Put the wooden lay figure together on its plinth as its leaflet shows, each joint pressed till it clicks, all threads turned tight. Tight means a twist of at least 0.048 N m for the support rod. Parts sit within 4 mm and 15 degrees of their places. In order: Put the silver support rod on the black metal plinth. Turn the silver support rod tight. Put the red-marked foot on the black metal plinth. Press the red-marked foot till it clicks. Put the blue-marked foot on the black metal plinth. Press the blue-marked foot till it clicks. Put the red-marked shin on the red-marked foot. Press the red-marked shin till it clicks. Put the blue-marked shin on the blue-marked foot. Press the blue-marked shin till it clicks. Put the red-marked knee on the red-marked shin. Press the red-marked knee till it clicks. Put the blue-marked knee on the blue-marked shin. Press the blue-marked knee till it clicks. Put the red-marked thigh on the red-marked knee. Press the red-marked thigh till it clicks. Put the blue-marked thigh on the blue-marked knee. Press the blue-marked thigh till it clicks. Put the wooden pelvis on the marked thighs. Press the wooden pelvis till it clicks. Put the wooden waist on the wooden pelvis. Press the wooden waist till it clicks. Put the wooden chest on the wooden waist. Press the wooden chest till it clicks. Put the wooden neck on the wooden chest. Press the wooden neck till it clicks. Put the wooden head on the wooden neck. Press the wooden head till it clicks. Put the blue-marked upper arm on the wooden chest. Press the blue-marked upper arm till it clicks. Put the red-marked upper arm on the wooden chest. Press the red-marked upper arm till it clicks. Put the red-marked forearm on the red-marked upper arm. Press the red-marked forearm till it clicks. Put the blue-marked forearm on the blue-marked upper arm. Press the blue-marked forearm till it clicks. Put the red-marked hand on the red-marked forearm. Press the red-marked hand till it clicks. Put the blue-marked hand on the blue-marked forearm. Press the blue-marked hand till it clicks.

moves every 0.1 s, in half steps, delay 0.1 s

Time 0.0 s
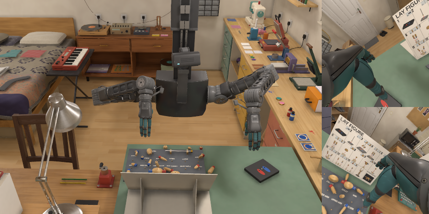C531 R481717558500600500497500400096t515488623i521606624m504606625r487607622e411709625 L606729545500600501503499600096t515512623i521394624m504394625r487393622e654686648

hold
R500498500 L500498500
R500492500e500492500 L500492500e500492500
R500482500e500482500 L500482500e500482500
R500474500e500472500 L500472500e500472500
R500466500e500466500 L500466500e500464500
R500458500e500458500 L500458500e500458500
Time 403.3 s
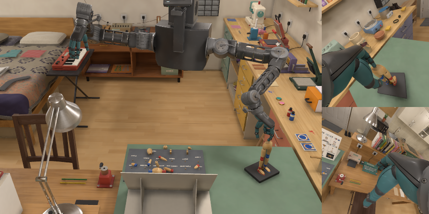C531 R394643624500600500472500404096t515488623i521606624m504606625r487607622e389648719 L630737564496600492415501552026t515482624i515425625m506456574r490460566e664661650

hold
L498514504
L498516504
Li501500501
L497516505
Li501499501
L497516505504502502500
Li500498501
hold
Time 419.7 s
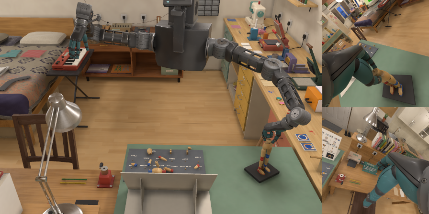C531 R394643624500600500472500404096t515488623i521606624m504606625r487607622e389649719 L637739560498600502587503450015t515473624i515430625m506455564r490458557e649669627

Li500499500m500501505r500501504
Lm500500506r500501505
L500496500m500500506r500502506
L500488500m500500505r500501505
L503476499502494501500m500501504
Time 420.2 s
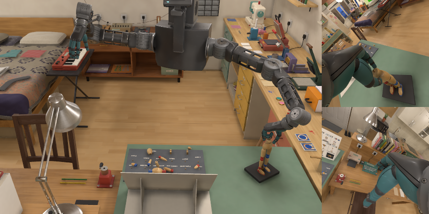C531 R394643624500600500472500404096t515488623i521606624m504606625r487607622e389649719 L637738560498600502587503450020t515477624i515428625m506456570r490460563e649668628

L508466498504484500500r500500502
L514466496507478499500m500500502
L516478495507478499500
L515488497506478501500e502492496
L515492497506478501500
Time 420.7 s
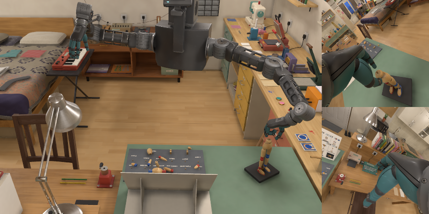C531 R394643624500600500472500404096t515488623i521606624m504606625r487607622e389648719 L640732559497600506593505463020t515478624i515428625m506457574r490460566e650667628

L516492495506478501500
L514498496506480501500
L511502497504484500500
hold
hold
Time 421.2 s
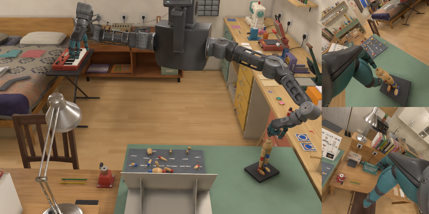C531 R394643624500600500472500404096t515488623i521606624m504606625r487607622e389648719 L643731558495599510598507479020t515478624i515428625m506456574r490460566e650666628

hold
L500502500
L499506502
L499508502
L500508500
hold
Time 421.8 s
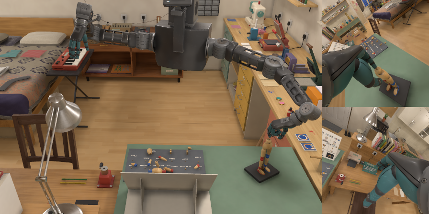C531 R394643624500600500472500404096t515488623i521606624m504606625r487607622e389648719 L643732559496599510598506480020t515478624i515428625m506456574r490460566e650667629

hold
L500500500
hold
hold
L500504500
L500508500
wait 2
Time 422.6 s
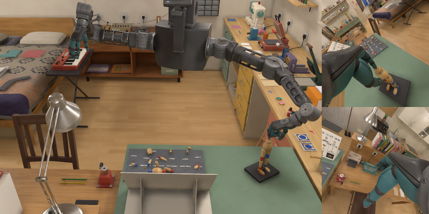C531 R394643624500600500472500404096t515488623i521606624m504606625r487607622e389648719 L643733558495599510598507480020t515478624i515429625m506456574r490460566e650667628

L499508502
L499510502
L501512503i500500501
hold
hold
hold
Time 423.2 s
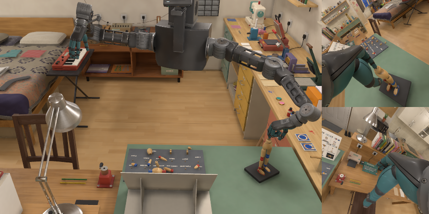C531 R394643624500600500472500404096t515488623i521606624m504606625r487607622e389648719 L643733558494599510598508480020t515478624i515429626m506456574r490460566e650667628

L499512502500502496500
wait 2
Li499500500
L501514503
L501516503
L501518503
hold
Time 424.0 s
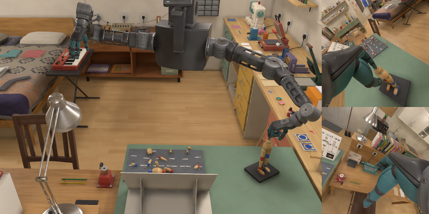C531 R394643624500600500472500404096t515488623i521606624m504606625r487607622e389648719 L643733558495599510597507479020t515478624i515428625m506456574r490460566e650667628

hold
L499508502t500507500i500492500
L499500502i500491500
L500492500i500490500
L499484497t500503500i500496500
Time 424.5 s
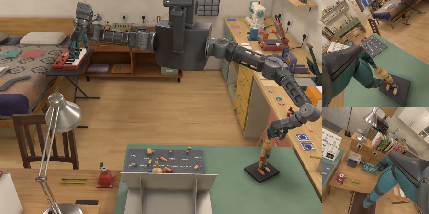C531 R394643624500600500472500404096t515488623i521606624m504606625r487607622e389648719 L643733559496599510598506479029t515483624i515422625m506456574r490460566e650667628

L501486498i500501500
hold
hold
hold
B504501500
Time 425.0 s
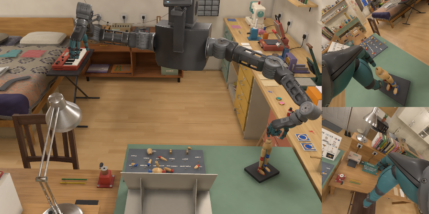C531 R394642624500600500472500404096t515488623i521606624m504606625r487607622e389648719 L643731558496599510598506479031t515485624i515421625m506456574r490460566e650667629

B516504500
B533508500
B545512500
B547513499
B538510499
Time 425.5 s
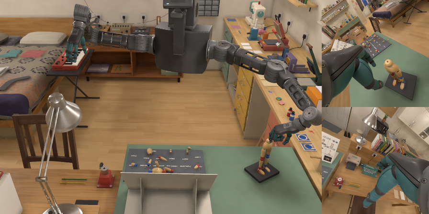C531 R393643608500600500472500404096t515488623i521606624m504606625r487607622e388648703 L643731542497599510598506479031t515485624i515421625m506456574r490460566e650667612

B522505500
hold
hold
hold
hold
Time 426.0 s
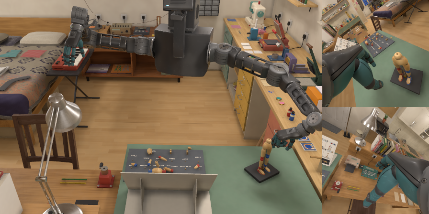C531 R393643602500600500472500404096t515488623i521606624m504606625r487607622e388648697 L642731536497599510598506479031t515485624i515421625m506456574r490460566e650667607

hold
hold
L494498499500498500500
L482496499498494499500
L466496500496488500500
L450496505496484500500
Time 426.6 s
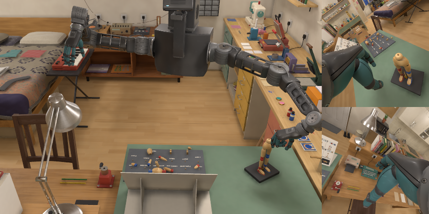C531 R393643602500600500472500404096t515488623i521606624m504606625r487607622e388648697 L640731536497600509598505481031t515485624i515421625m506456574r490460566e652666609

L431500510496478500500
L415504515496472500500
L402510517493468501500
L391514516493464501500
L387520516491462500500
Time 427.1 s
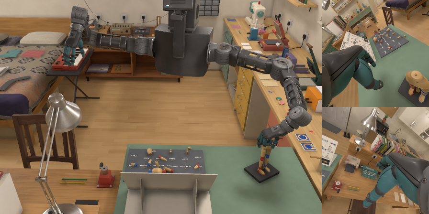C531 R393643602500600500472500404096t515488623i521606624m504606625r487607622e388648697 L620732539496600504600504503031t515485624i515421625m506456574r490460566e659663620

L385524515491462500500
L385528515492462498500
L384530512492462498500
L387530512493464496500
L390530511493464496500
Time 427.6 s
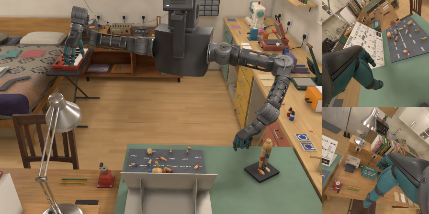C531 R393643602500600500472500404096t515488623i521606624m504606625r487607622e388648697 L591738543499600496593503536031t515485624i515421625m506456574r490460566e660663622

L392530510492466498500e478512461
L397532510494466499500e472518455
L398530508495466497500e461534447
L392536510496464495500e450552441
L386536509494462494500
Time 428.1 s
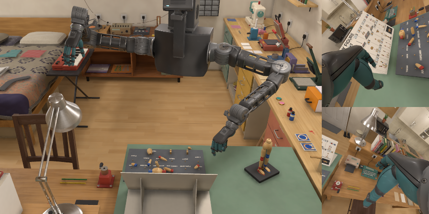C531 R393643602500600500472500404096t515488623i521606624m504606625r487607622e388648697 L565746546504600493579502561031t515485624i515421625m506456574r490460566e652671610

L387538507492460493500
L387538507492460493500
L387540507494460494500
L388542505494462494500
L390544506497462494500e368564454
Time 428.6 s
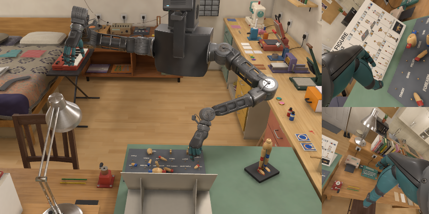C531 R393643602500600500472500404096t515488623i521606624m504606625r487607622e388648697 L536756548512599491555501584031t515485624i515421625m506456574r490460566e627689595

L391546507498462492500e358556464
L390546506498462492500e351552476
L393550508498464492500e350550492
L398550508498464492500e349542505
L410548506499468493500
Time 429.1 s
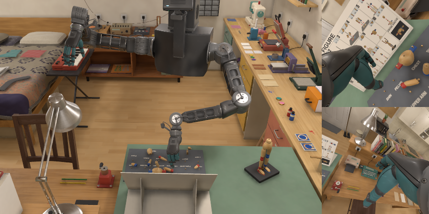C531 R393643602500600500472500404096t515488623i521606624m504606625r487607622e388648697 L509768550521598494525500597031t515485624i515421625m506456574r490460566e591702590

L422546506499472493500
L447538501500478496500
L465528502499486497500
L487518500499492497500
hold
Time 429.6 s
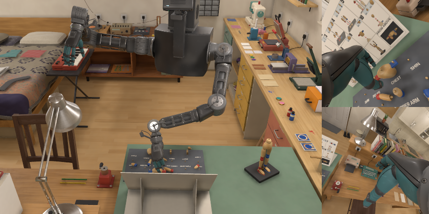C531 R393643602500600500472500404096t515488623i521606624m504606625r487607622e388648697 L494777551526597499506500600031t515485624i515421625m506456574r490460566e569706595

hold
hold
hold
L498500499
L496504500
L493508501499502502500
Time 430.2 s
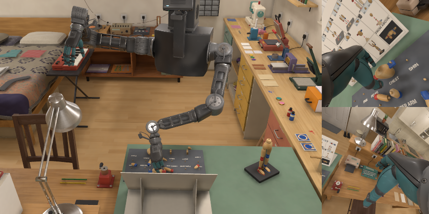C531 R393643602500600500472500404096t515488623i521606624m504606625r487607622e388648697 L494778551527596499505500600031t515485624i515421625m506456574r490460566e569706596

L493510501
L496510500
L494510499
L494510499501502503500
L493510501
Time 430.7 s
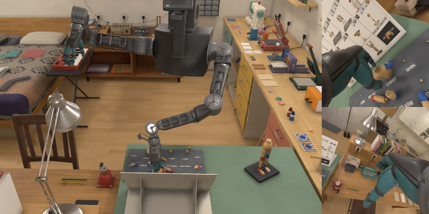C531 R393643602500600500472500404096t515488623i521606624m504606625r487607622e388648697 L492780551526597498506500600031t515485624i515421625m506456574r490460566e567706597

L493510501
L493510501
hold
hold
hold
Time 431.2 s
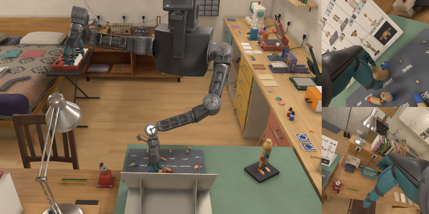C531 R393643602500600500472500404096t515488623i521606624m504606625r487607622e388648697 L491782551525597498507500600031t515485624i515421625m506456574r490460566e566707597

L500500500t500495500i500505500
hold
Lt500495500i500505500
Lt500496500i500505500
Lt500496500i500505500
Lt500496500i500505500
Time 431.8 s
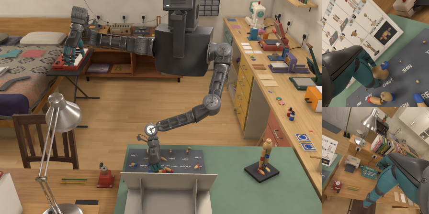C531 R393643602500600500472500404096t515488623i521606624m504606625r487607622e388648697 L491782551525597498507500600022t515479624i515427625m506456574r490460566e566707597

Lt500496500i500505500
Lt500496500i500505500
Lt500499500i500502500
Lt500494499i501506499m500500498r500500499
Lt500493498i501507498m500500497r500500497
L500496500t500491498i501509498m500500497
L500488500m500500497r500500497
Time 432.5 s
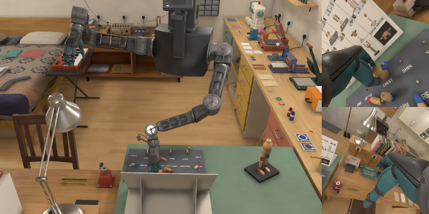C531 R393643602500600500472500404096t515488623i521606624m504606625r487607622e388648697 L491782551525597498507500600017t515476624i515431625m506456572r490460563e566707597

L500472500m500500497r500500497
L500462500m500500497
L500460500m500500497r500500497e511484483
L500468500
L501482498m500500497r500499498
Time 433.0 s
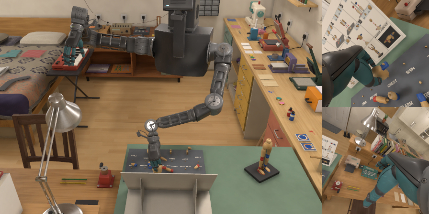C531 R393643602500600500472500404096t515488623i521606624m504606625r487607622e388648697 L491774551525597498507500600017t515476624i515431625m507456567r490460559e568704594

L500494500
hold
Lt501492498m500499499r500499499
hold
hold
hold
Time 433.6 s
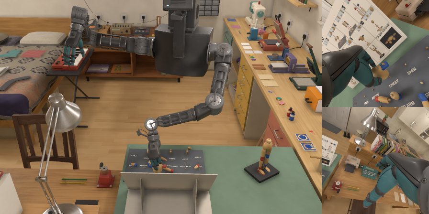C531 R393643602500600500472500404096t515488623i521606624m504606625r487607622e388648697 L491773551525597498507500600017t515476624i515431626m507455565r490458558e568704594

hold
hold
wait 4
L509490500500508500500
L521478502500516500500
L544464503500526500500
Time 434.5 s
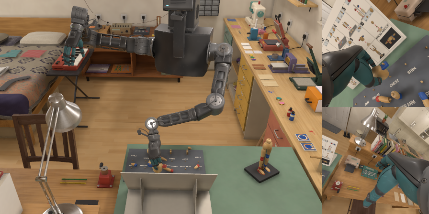C531 R393643602500600500472500404096t515488623i521606624m504606625r487607622e388648697 L493771551525597497512500599017t515476624i515431626m507455565r490458557e572703593

L560458507500534500500
L573456508498538499500
L577458510500540500500e620466483
L579458509500542500500e619456489
L582460508501542498500
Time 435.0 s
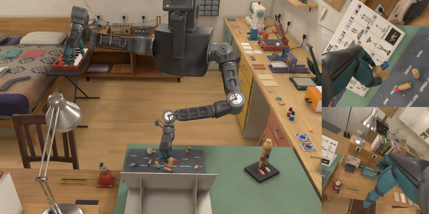C531 R393643602500600500472500404096t515488623i521606624m504606625r487607622e388648697 L510760553522597488544501590017t515476624i515431626m507455565r490458557e600696588

L581462510501542498500
L581464510500542500500
L584464509500542500500
L584466509500542500500
L584466509501540498500
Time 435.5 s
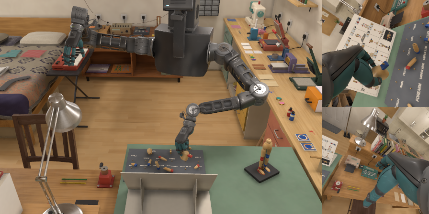C531 R393643602500600500472500404096t515488623i521606624m504606625r487607622e388648697 L530751555516597480573502568017t515476624i515431626m507455565r490458557e629685594

L584466509501540498500e592436548
L585466507500542500500
L586466505500542500500
L585470507500542500500
L585470507501542498500
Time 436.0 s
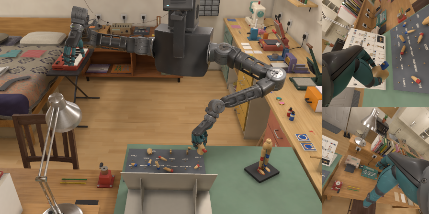C531 R393643602500600500472500404096t515488623i521606624m504606625r487607622e388648697 L551743557508597475593502537017t515476624i515431626m507455565r490458557e651670609

L585470507501542498500
L586470505500542500500
L586470505500542500500
L588470505500542500500
L586472505501544498500
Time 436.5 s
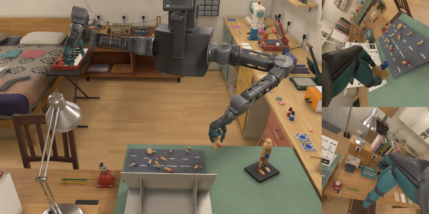C531 R393643602500600500472500404096t515488623i521606624m504606625r487607622e388648697 L573735558499596473600502502017t515476624i515431626m507455565r490458557e662661625

L587474504501544498500
L587474504503544499500
L588474505502542501500
L588474505500542500500
L588476505501544498500
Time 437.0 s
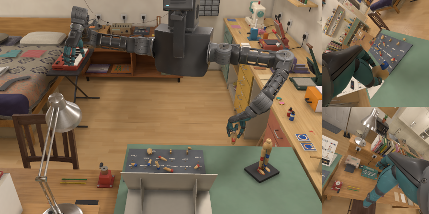C531 R393643602500600500472500404096t515488623i521606624m504606625r487607622e388648697 L594728559488596474594503466017t515476624i515431626m507455565r490458557e665658634

L588478502501544498500
L589480500501544498500
L590482498501542498500
L590482498501542498500
L590486497501542498500
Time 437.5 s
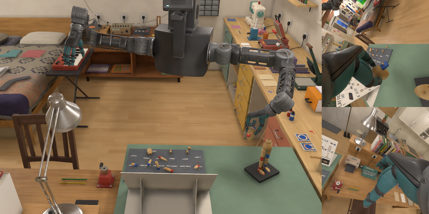C531 R393643602500600500472500404096t515488623i521606624m504606625r487607622e388648697 L616722559479596479576502435017t515476624i515431626m507455565r490458557e665658633

L589490496502542496500
L584496491502542496500
L578502490502538496500
L558506490501528498500
L538506493504518497500
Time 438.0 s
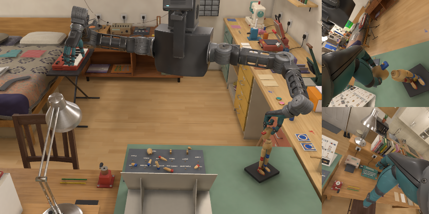C531 R393643602500600500472500404096t515488623i521606624m504606625r487607622e388648697 L636721557473595486551502414017t515476624i515431626m507455565r490458557e663660627

L518504496502510496500
L505502498
hold
hold
hold
L501502503
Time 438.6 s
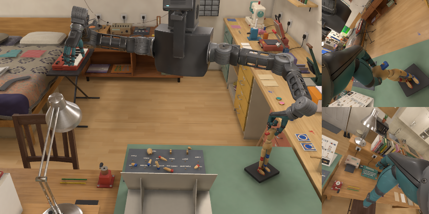C531 R393643602500600500472500404096t515488623i521606624m504606625r487607622e388648697 L638722557474596488547502412017t515476624i515431626m507455565r490458557e662660625

L500506504499498502500
L501508507497496501500
L500508509497496501500
L498508508497498501500
L500508504
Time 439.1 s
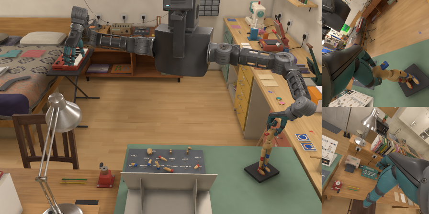C531 R393643602500600500472500404096t515488623i521606624m504606625r487607622e388648697 L638724559474595486549501413017t515476624i515431626m507455565r490458557e663660628

L499508502
L500510500
L500512500
L500500500
L499496502500500500500
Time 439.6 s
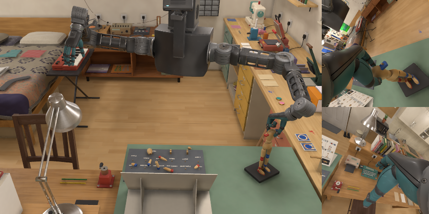C531 R393643602500600500472500404096t515488623i521606624m504606625r487607622e388648697 L638725559474595486549500413017t515475624i515431625m507455565r490458557e663660628

hold
hold
L500500500
hold
hold
L500498500
L500494500
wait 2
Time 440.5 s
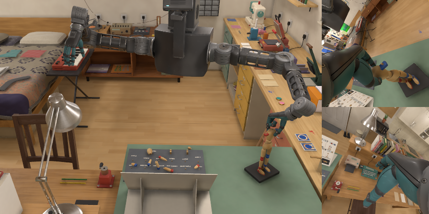C531 R393643602500600500472500404096t515488623i521606624m504606625r487607622e388648697 L638724559474595485549500413017t515475624i515431625m507455565r490458557e663659628

hold
L501500503
L502502505497502501500
L500502509497504501500
L501502507498504499500
hold
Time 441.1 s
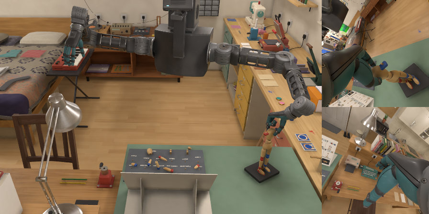C531 R393643602500600500472500404096t515488623i521606624m504606625r487607622e388648697 L638725560473595485547499412017t515475624i515431625m507455565r490458557e664659630

L502504501
L500508500
L500512500
L500512500
hold
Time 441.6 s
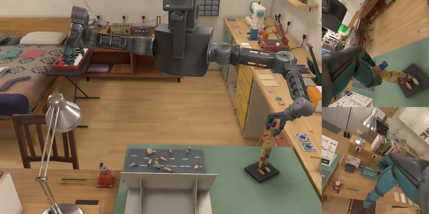C531 R393643602500600500472500404096t515488623i521606624m504606625r487607622e388648697 L638727561473595485547499412017t515475624i515431625m507455565r490458557e663659629

hold
L500500500
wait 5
Lt501495500i501507499
Lt500499500i500502500
Lt500501500i500499500
Lt500503500i500496500
Lt500505500i500495500
hold
Lt500502500i500497500m500501504r500501503
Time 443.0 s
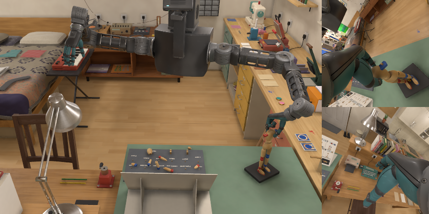C531 R393643602500600500472500404096t515488623i521606624m504606625r487607622e388648697 L638727560473595485547499412023t515479624i515427626m507455565r490458557e663659629

Lt500501500m500500506r500501505
Lm500500506r500501506
Lm500500505r500501505
L502500501m500501504
L508500507r500500502
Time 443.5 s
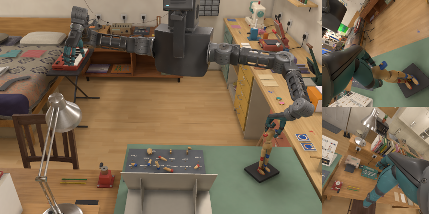C531 R393643602500600500472500404096t515488623i521606624m504606625r487607622e388648697 L638727560473595485547499412026t515481624i515425626m507456572r490460564e663659629

L515496510501502498500
L521480511502504492500r500500501
L519464508503506486500
L509456500505508482500
L498458495506508481500
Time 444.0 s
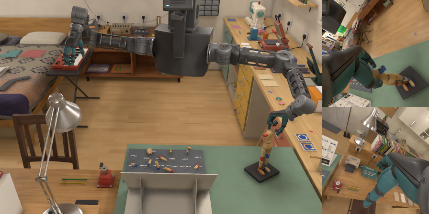C531 R393643602500600500472500404096t515488623i521606624m504606625r487607622e388648697 L642722563479597487544497410025t515481624i515425626m507457574r490460566e664658631

L492458489504508480500
L492462485505508478500
L485474469506510472500
L478490456506512467500
L480506462505510471500
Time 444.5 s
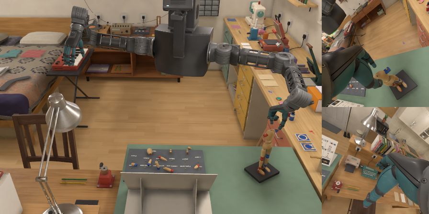C531 R393643602500600500472500404096t515488623i521606624m504606625r487607622e388648697 L640714558499600492536493407025t515481624i515425626m507457574r490460566e660660621

L490516476504506480500
L497514489
L497508496499502497500
hold
hold
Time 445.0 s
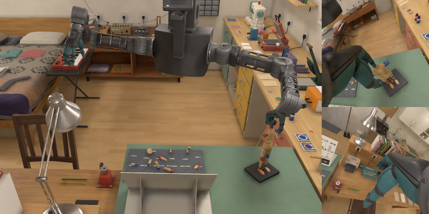C531 R393643602500600500472500404096t515488623i521606624m504606625r487607622e388648697 L639716553511599494531491405025t515481624i515425626m507457574r490460566e657661617

hold
L503502499503500499500
L504506497
L501508498
L500508500
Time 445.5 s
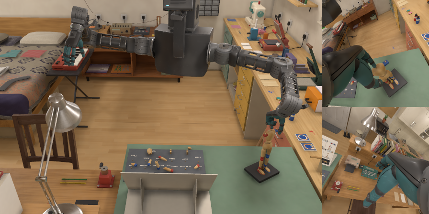C531 R393643602500600500472500404096t515488623i521606624m504606625r487607622e388648697 L639717553511599495530492405025t515481624i515425626m507457574r490460566e657662616

hold
hold
hold
L501504498
L500508500
hold
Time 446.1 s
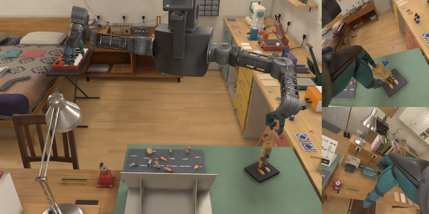C531 R393643602500600500472500404096t515488623i521606624m504606625r487607622e388648697 L639718553511599495530492405026t515481624i515424626m507457574r490460566e657662616

L500506500
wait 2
L500508500i500501499
L500512500i500502499
L500512500
hold
